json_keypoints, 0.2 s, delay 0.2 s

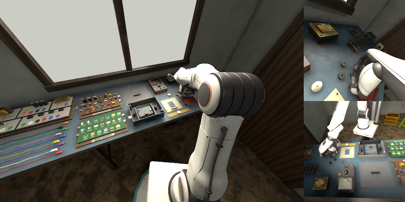R 691 -63 11, 0 0 -100, 71 -70 0, 8, tips 24 43 155, 26 84 158, 9 62 98, -14 58 86, -30 57 78. Base. Head 4 45. Camera 22 162 606, 70 5 -71, 8 -100 0
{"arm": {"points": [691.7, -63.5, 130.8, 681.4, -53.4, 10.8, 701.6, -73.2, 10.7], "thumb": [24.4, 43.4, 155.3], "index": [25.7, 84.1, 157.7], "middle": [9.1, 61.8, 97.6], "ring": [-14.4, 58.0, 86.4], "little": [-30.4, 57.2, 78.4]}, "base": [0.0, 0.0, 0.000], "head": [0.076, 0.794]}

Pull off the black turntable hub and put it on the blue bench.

{"arm": {"points": [692.3, -62.3, 125.3, 685.0, -55.2, 5.3, 699.3, -69.2, 5.2], "thumb": [25.2, 49.5, 153.1], "index": [26.6, 78.5, 155.3], "middle": [9.1, 61.8, 97.5], "ring": [-14.7, 58.3, 85.9], "little": [-29.8, 57.1, 78.4]}, "base": [-0.1, 0.0, 0.000], "head": [0.077, 0.794]}
